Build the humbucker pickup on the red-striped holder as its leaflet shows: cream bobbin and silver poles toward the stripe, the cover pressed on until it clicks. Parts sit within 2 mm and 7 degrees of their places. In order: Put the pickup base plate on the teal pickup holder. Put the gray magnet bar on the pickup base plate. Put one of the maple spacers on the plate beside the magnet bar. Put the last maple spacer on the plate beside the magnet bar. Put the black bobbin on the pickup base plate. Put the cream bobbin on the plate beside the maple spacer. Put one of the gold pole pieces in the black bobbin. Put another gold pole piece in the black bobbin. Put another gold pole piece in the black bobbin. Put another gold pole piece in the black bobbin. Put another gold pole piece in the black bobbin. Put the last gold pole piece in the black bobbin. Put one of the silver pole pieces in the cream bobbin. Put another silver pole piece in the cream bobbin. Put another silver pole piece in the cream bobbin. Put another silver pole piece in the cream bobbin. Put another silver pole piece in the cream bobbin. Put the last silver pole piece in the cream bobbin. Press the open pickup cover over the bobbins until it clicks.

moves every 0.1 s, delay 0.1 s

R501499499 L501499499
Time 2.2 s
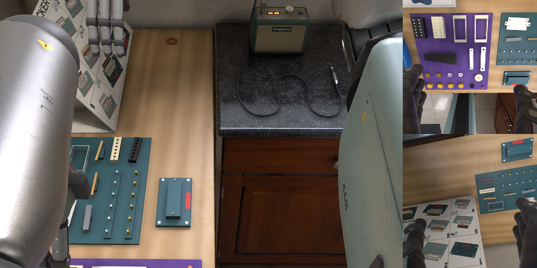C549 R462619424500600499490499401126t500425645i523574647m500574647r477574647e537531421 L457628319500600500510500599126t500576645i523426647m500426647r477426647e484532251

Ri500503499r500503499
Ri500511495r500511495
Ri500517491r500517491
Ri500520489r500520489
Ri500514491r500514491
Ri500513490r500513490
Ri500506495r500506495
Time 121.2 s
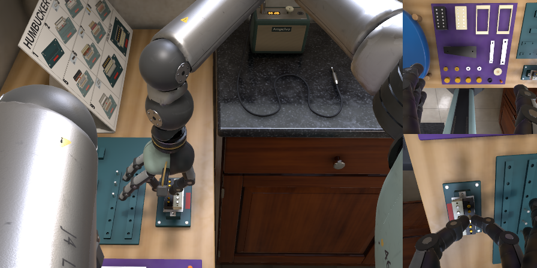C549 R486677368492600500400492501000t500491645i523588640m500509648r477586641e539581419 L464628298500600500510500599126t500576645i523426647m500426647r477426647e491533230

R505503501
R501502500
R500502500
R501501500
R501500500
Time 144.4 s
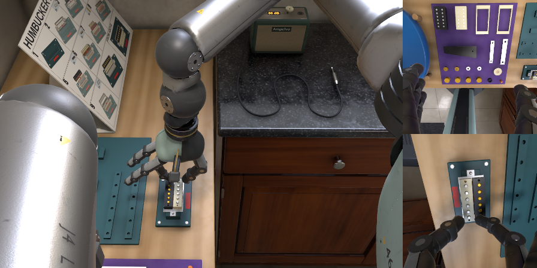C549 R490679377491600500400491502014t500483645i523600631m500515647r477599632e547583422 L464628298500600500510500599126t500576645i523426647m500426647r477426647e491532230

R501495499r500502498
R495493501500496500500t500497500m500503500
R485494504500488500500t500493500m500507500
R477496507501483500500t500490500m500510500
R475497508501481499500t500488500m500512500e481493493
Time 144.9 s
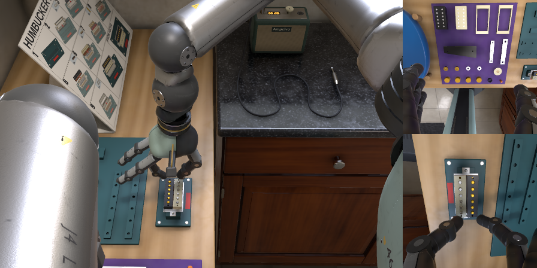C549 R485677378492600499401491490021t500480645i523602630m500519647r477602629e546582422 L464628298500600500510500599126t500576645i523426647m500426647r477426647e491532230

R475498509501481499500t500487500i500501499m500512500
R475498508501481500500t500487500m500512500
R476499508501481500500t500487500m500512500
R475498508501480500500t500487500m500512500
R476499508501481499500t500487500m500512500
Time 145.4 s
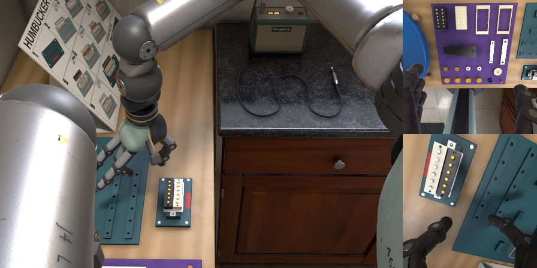C549 R471676383494600498411493455055t500463645i523601630m500536647r477602629e537580418 L464628298500600500510500599126t500576645i523426647m500426647r477426647e491532230

R476499508501481499500t500489500m500511500
R475499508501481500500t500492500e478495487
R475499508501481500500
R475498508501481500500
R476498508501481500500
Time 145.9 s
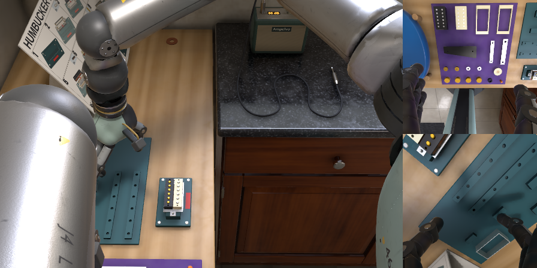C549 R457677388496600497433495426079t500451645i523601630m500548647r477602629e526578413 L464628298500600500510500599126t500576645i523426647m500426647r477426647e491532230

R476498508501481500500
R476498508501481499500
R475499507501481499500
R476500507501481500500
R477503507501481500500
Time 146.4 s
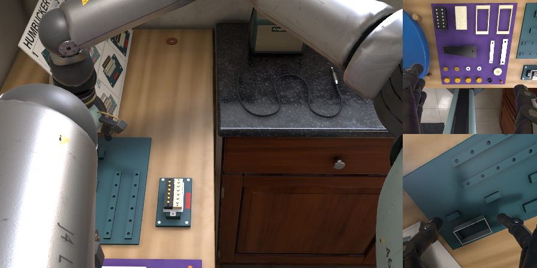C549 R443677393499600497463497407080t500450645i523601630m500548647r477602629e514577404 L464628298500600500510500599126t500576645i523426647m500426647r477426647e491532230

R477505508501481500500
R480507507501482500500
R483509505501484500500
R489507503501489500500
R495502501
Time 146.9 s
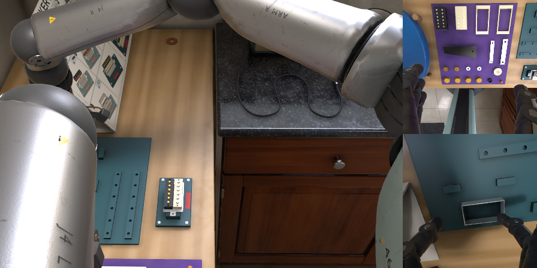C549 R432681397500600498495498400080t500450645i523601630m500548647r477602629e503580391 L464628298500600500510500599126t500576645i523426647m500426647r477426647e491532230

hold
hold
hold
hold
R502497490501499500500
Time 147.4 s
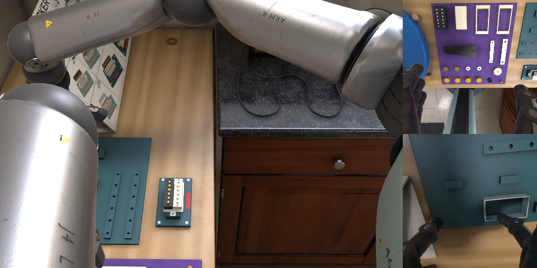C549 R431681397500600498497498400080t500450645i523601630m500548647r477602629e501581389 L464628298500600500510500599126t500576645i523426647m500426647r477426647e491532230

R503495481
R504496472
R504498467500500501500
R503501471
R502502479
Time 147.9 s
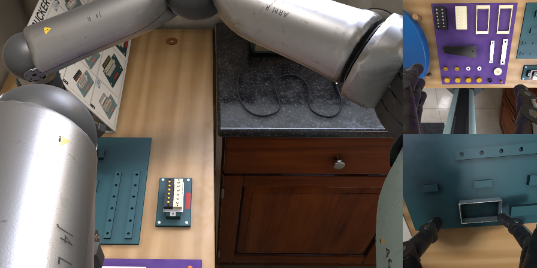C549 R432680385499600499498499400080t500450645i523601630m500548647r477602629e502579390 L464628298500600500510500599126t500576645i523426647m500426647r477426647e491532230

R502502489
hold
hold
hold
R500504499500499500500
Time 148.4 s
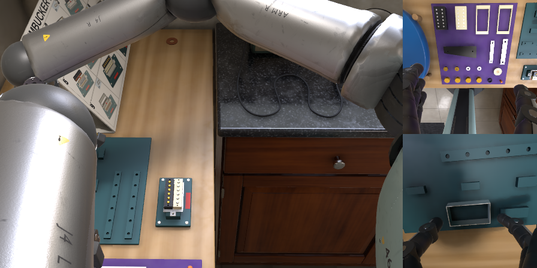C549 R432682381499600499498499400080t500450645i523601630m500548647r477602629e502580390 L464628298500600500510500599126t500576645i523426647m500426647r477426647e491532230

R499509499
R500511499
R500509500500500500500t500503500m500499500
R501506500t500506500m500496500
R502503499
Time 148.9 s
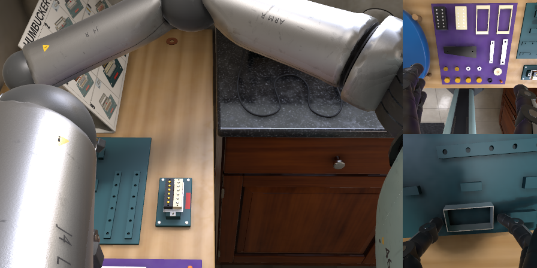C549 R432687381500600499499499400079t500451645i523601630m500548647r477602629e500583388 L464628298500600500510500599126t500576645i523426647m500426647r477426647e491532230

Rt500503500m500496500
Rt500502500m500496500
Rm500496500
R501499499
Rt500501500m500498500
R501498499t500504499i500499500m500493499r500498502
R501493499t500507500i500495504m500490499r500495504
R502488499i500493506r500494505
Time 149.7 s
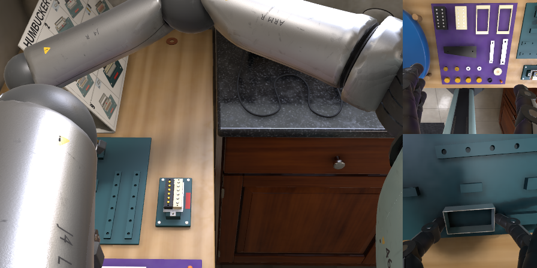C549 R432687381500600499499499400070t500455645i523601631m500543647r477602629e500583388 L464628298500600500510500599126t500576645i523426647m500426647r477426647e491532230

R508481498t500508500i500494505m500489499r500494505
R515477496i500496503r500494505
R528477494i500496503r500493505
R539482491r500493504
R546489490r500493504
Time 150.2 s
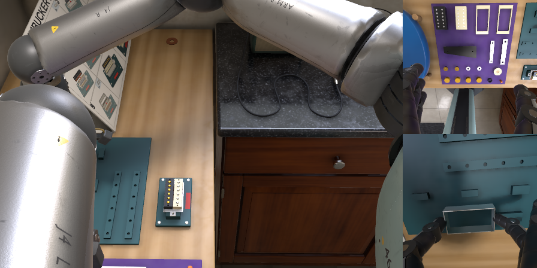C549 R438678380499600499499499400068t500456645i523591638m500542647r477594636e506577395 L464628298500600500510500599126t500576645i523426647m500426647r477426647e491532230

R548496490r500493504
R550499490e528498523
R549499489i500499500r500494503e527498520
R549499489r500494503e526501518
R549499489
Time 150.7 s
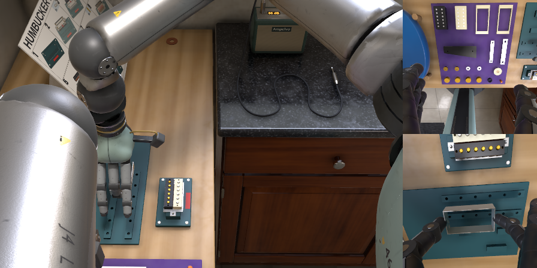C549 R463675375499600499499499400068t500456645i523589640m500542647r477584641e523575410 L464628298500600500510500599126t500576645i523426647m500426647r477426647e491533230

R543500490i500496502r500496502
R538502492i500494503r500497502
R529502494
R520502495i500494503
R510501497i500495502
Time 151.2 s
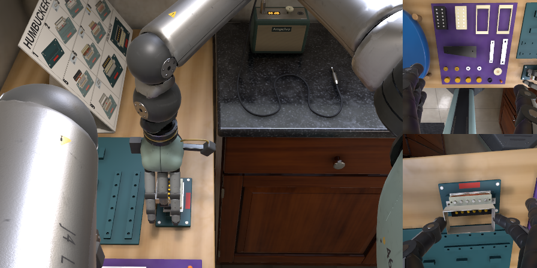C549 R485676371499600499499499400068t500456645i523583643m500542647r477579645e536577417 L464628298500600500510500599126t500576645i523426647m500426647r477426647e491532230

R503499498500501499500
hold
hold
R501499500
hold
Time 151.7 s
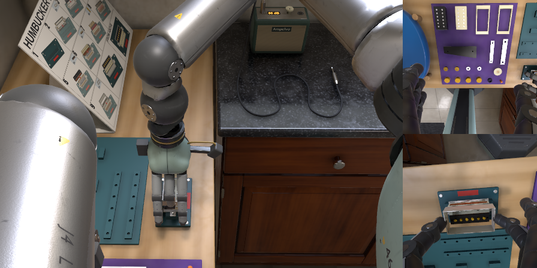C549 R487677370500600499498499400068t500456645i523578645m500542647r477578645e536578418 L464628298500600500510500599126t500576645i523426647m500426647r477426647e491532230

R501500500
R501502500500499501500
R501503499
R501503499
R501502499
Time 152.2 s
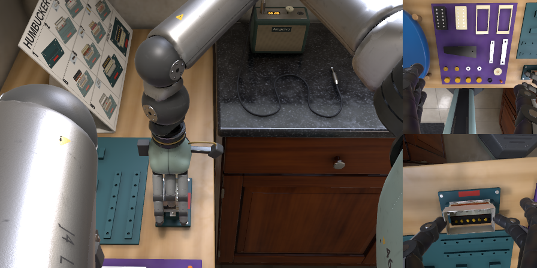C549 R487678371499600499499499400068t500456645i523578645m500542647r477578645e537578418 L464628298500600500510500599126t500576645i523426647m500426647r477426647e491532230

R501502499
R501502499
R501503499
R501504499
R501498499
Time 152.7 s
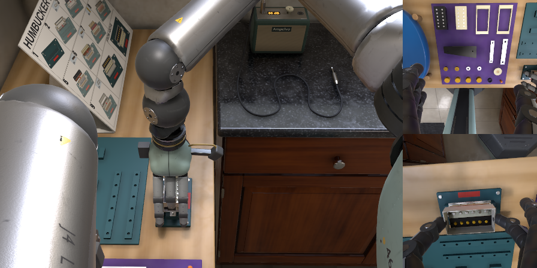C549 R487679371499600499499499400068t500456645i523578645m500542646r477578645e537579418 L464628298500600500510500599126t500576645i523426647m500426647r477426647e491532230

hold
hold
hold
hold
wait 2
R500498498502500500500
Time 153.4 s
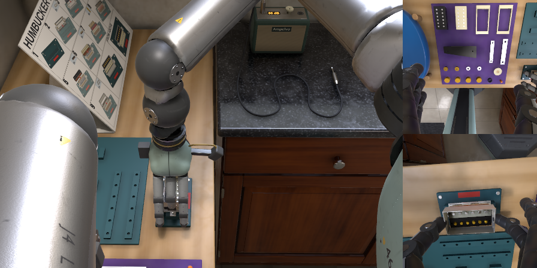C549 R487679371499600499499499400068t500456645i523578645m500542646r477578645e537579418 L464628298500600500510500599126t500576645i523426647m500426647r477426647e491532230

R500497497504500500500
R500498497
R500501498
R501503500
R501503500
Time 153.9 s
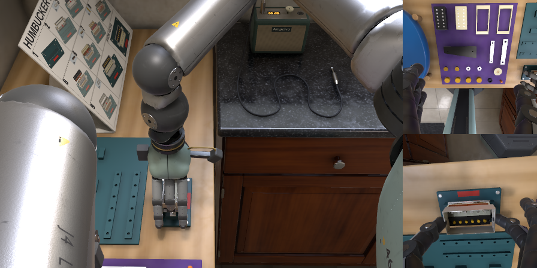C549 R487679370499600502499502400068t500456645i523578645m500542646r477578645e534579417 L464628298500600500510500599126t500576645i523426647m500426647r477426647e491532230

R502504499
R501505499
R501505499
R501504499
hold
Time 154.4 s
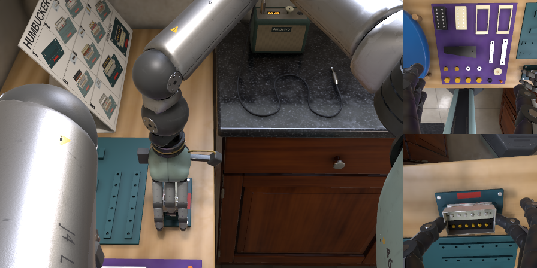C549 R487682370499600502499502400068t500456645i523578645m500542647r477578645e534580417 L464628298500600500510500599126t500576645i523426647m500426647r477426647e491532230

hold
hold
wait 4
R501499500t500510499i500502500m500485499r500502499
Rt500520496i500504498m500470494r500505498
R501499500498500500500t500531492m500455486r500504498
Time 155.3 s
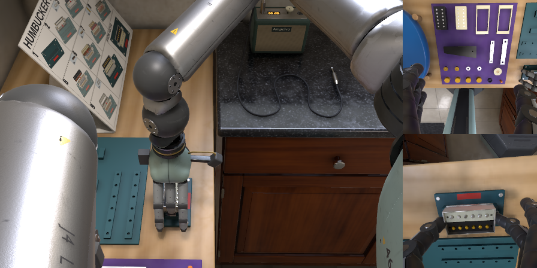C549 R487682371499600502499502400068t500456645i523580644m500542647r477579645e534580417 L464628298500600500510500599126t500576645i523426647m500426647r477426647e491532230

R500498500497500500500t500532492i500500499m500453485r500501500
R500498500497500500500i500498501r500498501
R501499499m500453484r500497501
R501501499i500498502
R501504499i500498501r500498501
